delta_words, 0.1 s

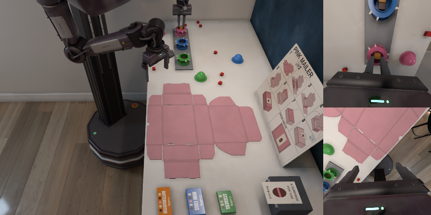R -27 714 830, 0 100 0, -71 0 -71, 110. L 116 823 1408, 0 100 0, -100 0 -1, 17. Base. Camera 1698, 0 75 66, 100 1 0

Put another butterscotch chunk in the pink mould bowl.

R right 0 L down 13 tipaway 0 close 2 B500500500
